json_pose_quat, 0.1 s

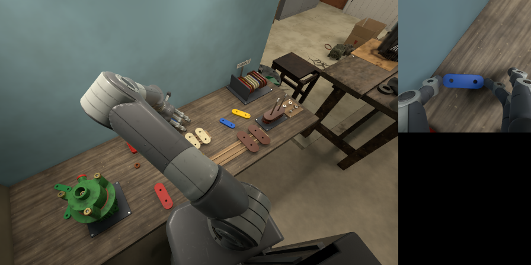R 689 19 26, 23 -25 -94, -72 -70 1, 92, tips 0 -62 176, 30 102 173, 0 54 178, -30 101 173. Base. Head -23 55. Camera 7 129 852, 53 -22 -82, -39 -92 0
{"arm": {"position": [0.689, 0.019, 0.026], "rotation": [0.072, 0.907, -0.383, 0.157], "gripper": 0.092, "thumb": [0.000, -0.062, 0.176], "index": [0.030, 0.102, 0.173], "middle": [0.000, 0.054, 0.178], "ring": [-0.030, 0.101, 0.173]}, "base": [0.000, 0.000, 0.000], "head": [-0.399, 0.958]}

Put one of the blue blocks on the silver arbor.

{"arm": {"position": [0.685, 0.010, 0.052], "rotation": [0.067, 0.911, -0.376, 0.158], "gripper": 0.078, "thumb": [0.000, -0.053, 0.177], "index": [0.030, 0.098, 0.175], "middle": [0.000, 0.038, 0.177], "ring": [-0.030, 0.095, 0.176]}}
